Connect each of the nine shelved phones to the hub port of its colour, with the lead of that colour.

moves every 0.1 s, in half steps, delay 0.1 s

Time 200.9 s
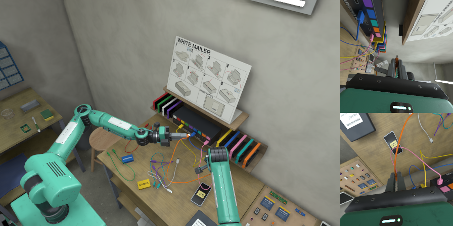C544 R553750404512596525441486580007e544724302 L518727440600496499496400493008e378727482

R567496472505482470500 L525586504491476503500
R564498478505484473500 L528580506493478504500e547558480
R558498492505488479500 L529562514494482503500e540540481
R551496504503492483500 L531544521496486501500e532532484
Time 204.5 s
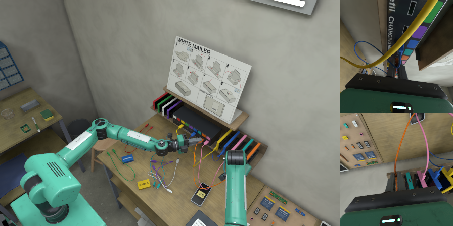C544 R582750409532588534427500569007e544725302 L539751456597500523500400500008e398746474

R499498499 L503500497
L503504497
hold
hold
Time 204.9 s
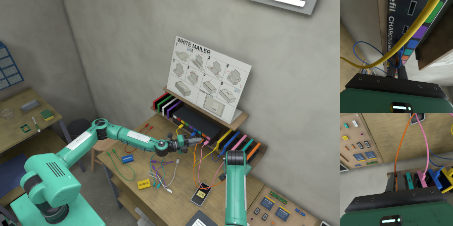C544 R582749408532588534427500569007e544725302 L539751456597499523499400500008e398746474

hold
L503500503
L505498511
L512498519
L516498523
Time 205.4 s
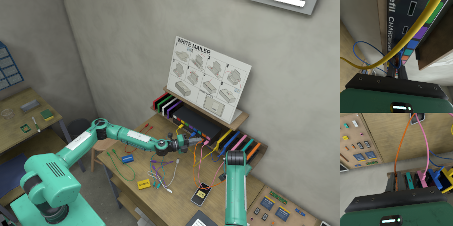C544 R582750408532588534427500569007e544725302 L539751456598500522500400500008e398746474

L514498517
hold
L510498513
L507498510
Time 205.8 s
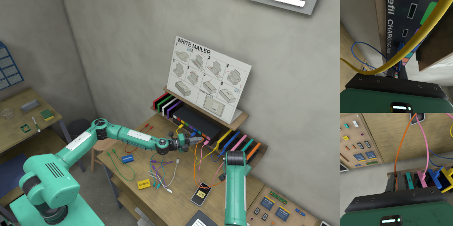C544 R582749408532588534427500569007e544725302 L540751457598500521500400500008e398746474

hold
hold
hold
hold
R507496507
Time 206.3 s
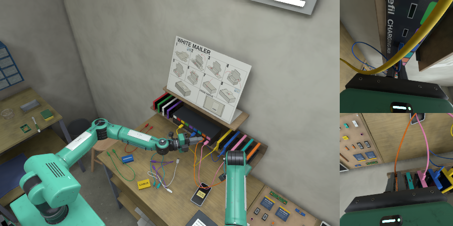C544 R582749408532588534427500569007e544725302 L540751457598500522500400500008e398746474

R514494515
R514496515
R508498512
R505502506
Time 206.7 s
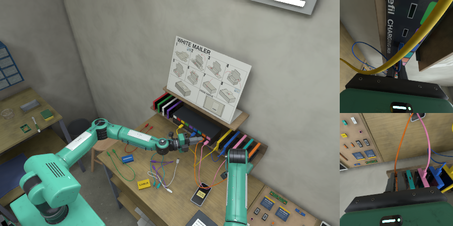C544 R584749410532588534427500569007e544724305 L540751457598500522500400500008e398746474

R505504506
R504508504 L507498510
R504512504
hold
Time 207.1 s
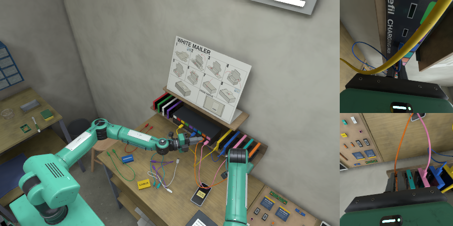C544 R584749410532588534427500569007e544725305 L540751457598500522500400500008e398746474

hold
R498508507
R497508508
R496506507
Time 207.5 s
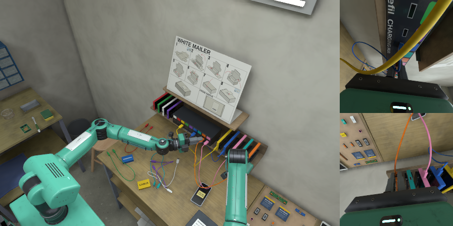C544 R584750411533588534428500569007e544725305 L540751457598500522500400500008e398746474

hold
hold
R504502507
R508500509
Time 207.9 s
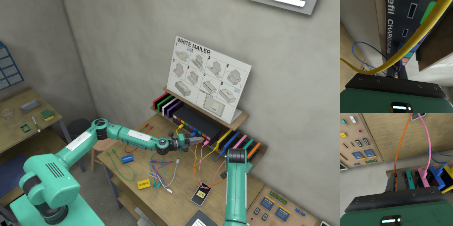C544 R584749411533588534428500569007e544725306 L540751457598500522500400500008e398746474

R514500515
R518500519
hold
hold
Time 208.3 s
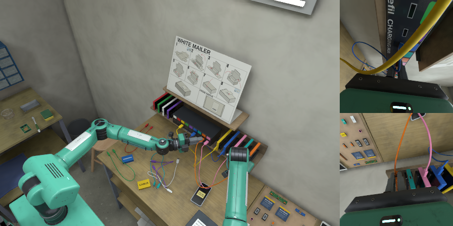C544 R585749412531589533427500569007e544724308 L540751457598500522500400500008e398746474

R511500512
R508500509
hold
hold
R500500503500500500500 L500500503500500500500
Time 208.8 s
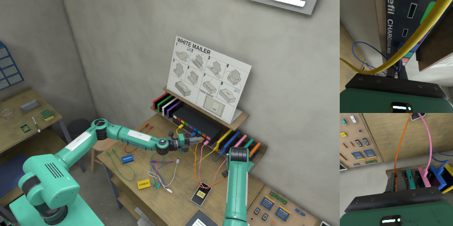C544 R585749412531589533427500569007e544724308 L540751457598500522500400500008e398746474

hold
hold
hold
R497498500500500500500 L497498500
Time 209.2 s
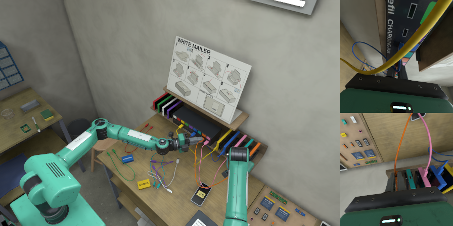C544 R585749412531589533427500569007e544724308 L540751457598500522500400500008e398746474

hold
hold
hold
R497498500500500500510 L497498500500500500510
R500498503501500499508 L500498503500500500508
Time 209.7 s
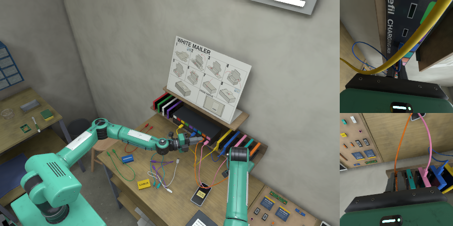C544 R585749411531589533427500569007e544724307 L540751457598500522500400500008e398746474

R505500509503500497500 L504498507
R504500507503500497500 L503496506
R499498501
R494494497 L493496498500498497500
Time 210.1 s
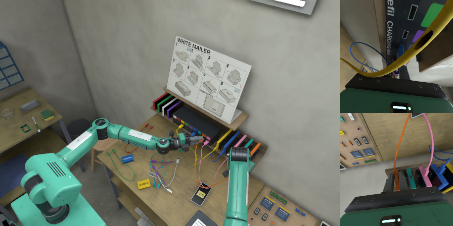C544 R586750413532588534427500569015e544725307 L541751458598501522501400501016e398746474

R492492494 L489496497
R488484490 L479500492500500500500
R483474485 L468498489
R475464477 L454494483
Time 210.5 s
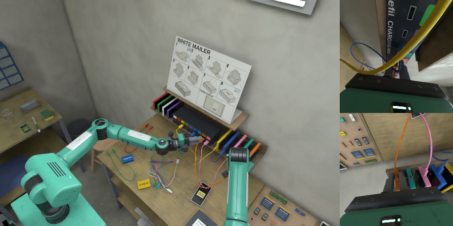C544 R585748411532588534427500569015e544724306 L539751457597500522500400501016e397747475

R466460466 L443490477
R456460456 L434484466e461490517
R448464448500500503500 L431478456500500500526e467482515
R445472448500504508500 L433480453497500503500
